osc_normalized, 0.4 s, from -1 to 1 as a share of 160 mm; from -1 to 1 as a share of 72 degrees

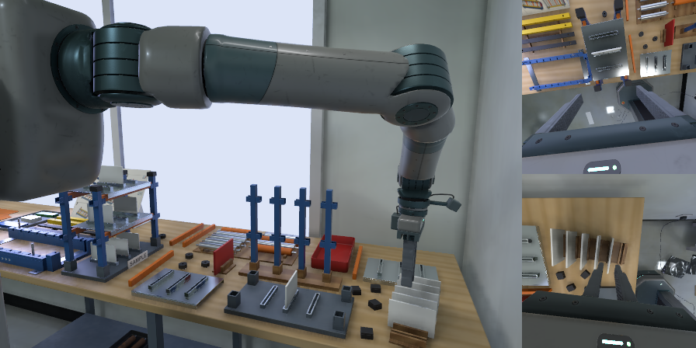R 503 -673 945, 0 1 -100, -99 16 0, 26. L 497 341 1311, 0 0 -100, 0 -100 0, 128. Base. Camera -381 -622 1342, 92 35 -17, 35 -94 0

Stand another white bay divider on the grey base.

[-0.007, -0.019, -0.100, 0.000, 0.000, 0.000, 0.59, 0.000, 0.000, 0.000, 0.000, 0.000, 0.000, -1.00, 0.000, 0.000, 0.000]
